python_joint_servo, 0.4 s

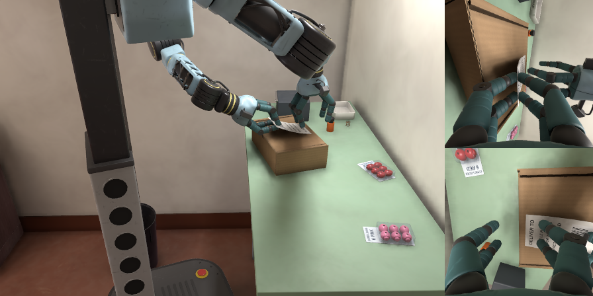R joints 52 14 -79 76 49 -80 -113, 470 -28 113, 8 -1 -100, -99 9 -8, 61, tips 18 -39 131, 19 39 131, -19 39 131, -19 -39 131. L joints 9 20 -83 99 -51 -73 -88, 358 -4 111, 87 -8 -48, 48 -5 88, 0, tips 18 4 130, 19 -8 130, -19 -7 130, -19 5 130. Torso joints 851. Base. Camera -101 -964 600, 26 84 -48, 95 -32 -4
right.servo_j([0.901, 0.246, -1.385, 1.332, 0.858, -1.396, -1.970])
right.gripper.move(0.061)
right.move_thumb(0.018, -0.039, 0.131)
right.move_index(0.019, 0.039, 0.131)
right.move_middle(-0.019, 0.039, 0.131)
right.move_ring(-0.019, -0.039, 0.131)
left.servo_j([0.151, 0.355, -1.446, 1.733, -0.898, -1.273, -1.539])
left.gripper.move(0.000)
left.move_thumb(0.018, 0.004, 0.130)
left.move_index(0.019, -0.008, 0.130)
left.move_middle(-0.019, -0.007, 0.130)
left.move_ring(-0.019, 0.005, 0.130)
torso.move(0.851)
base.move(0.000, 0.000, 0.000)

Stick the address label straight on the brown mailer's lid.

right.servo_j([0.886, 0.181, -1.399, 1.219, 0.842, -1.335, -2.002])
right.gripper.move(0.062)
right.move_thumb(0.018, -0.040, 0.131)
left.servo_j([0.150, 0.354, -1.423, 1.758, -0.809, -1.273, -1.598])
left.move_thumb(0.018, -0.004, 0.126)
left.move_index(0.019, 0.003, 0.125)
left.move_middle(-0.019, 0.004, 0.125)
left.move_ring(-0.019, -0.006, 0.124)
